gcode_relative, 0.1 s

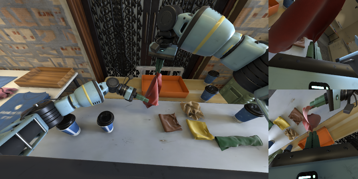R 560 -96 377, -1 1 -100, 35 94 0, 2. L 481 -47 228, -23 -93 -29, -85 5 52, 2. Base. Head 3 45. Camera 160 4 630, 71 4 -71, 5 -100 0

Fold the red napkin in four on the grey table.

T1 G91 G1 X0.0 Y0.0 Z0.0 A0.0 B0.0 C0.0 S4.4
T2 G91 G1 X0.0 Y0.0 Z0.0 A0.0 B0.0 C0.0 S4.7
